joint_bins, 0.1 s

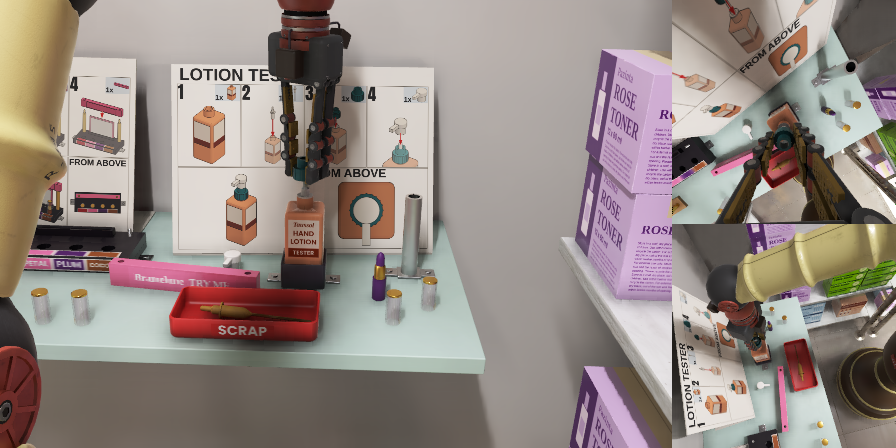R joints 6 32 19 63 0 65 -161, 748 -71 183, 0 0 -100, -42 -91 0, 30. Torso joints 267. Camera -195 -224 487, 92 10 -38, 12 -99 2

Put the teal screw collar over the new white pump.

128 129 129 129 128 126 128 1 128
